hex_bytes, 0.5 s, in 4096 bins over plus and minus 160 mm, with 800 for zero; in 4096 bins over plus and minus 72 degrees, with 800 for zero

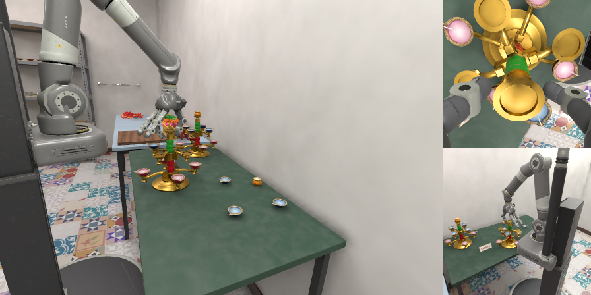R -217 213 918, -1 100 -3, -70 -3 -71, 57, tips 0 -41 176, 30 121 161, 0 40 178, -30 122 160. Base. Camera 455, 1 28 96, 100 -5 0

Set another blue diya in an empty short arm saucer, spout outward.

8278166C882A7EF8158DC8007CB7FF80080080080083E8018008117EF800800800
